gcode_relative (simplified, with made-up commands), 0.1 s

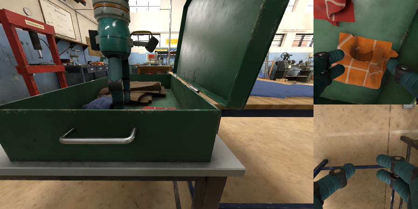R 242 -480 39, 1 0 -100, 0 100 0, 29, tips 0 -23 145, 12 22 147, -12 23 146. L 425 79 93, 0 1 -100, -98 -21 0, 58, tips 0 38 146, 12 -37 147, -12 -37 147. Base. Head 0 20. Camera 186 0 171, 94 0 -34, 0 -100 0

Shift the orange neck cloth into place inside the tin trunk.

T1 G91 G1 X0.0 Y0.0 Z0.0 A0.0 B0.0 C0.0 S28.6
T2 G91 G1 X0.4 Y1.7 Z-0.9 A0.0 B0.1 C3.7 S54.0
T2 M100 (thumb) 0.0 -1.3 0.0
T2 M100 (index) 0.0 1.5 0.0
